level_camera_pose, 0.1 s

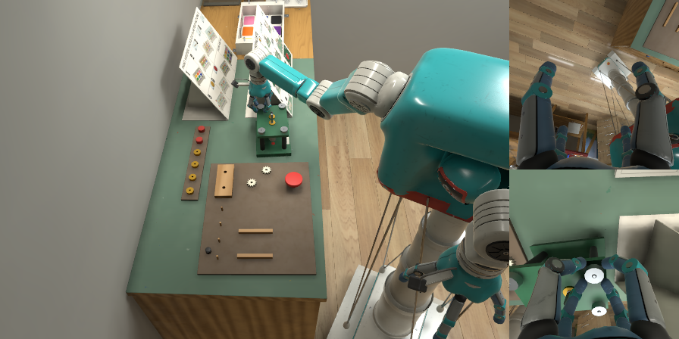R -37 1047 1169, 1 100 1, 77 -1 64, 35, tips 0 -25 123, 24 0 123, 0 24 123, -24 0 123. L 276 658 264, 0 100 0, -88 0 48, 126, tips 0 73 123, 73 0 123, 0 -73 123, -73 0 123. Base. Camera 1165, -4 77 64, 100 6 0
R491762542501600501577499564035t500500500i500500500m500500500r500500500 L569664316500600500412500548126t500500500i500500500m500500500r500500500 B500500500

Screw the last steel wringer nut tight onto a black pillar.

R491762542501600501540499592036t500500499i501500500m500501501r499500500
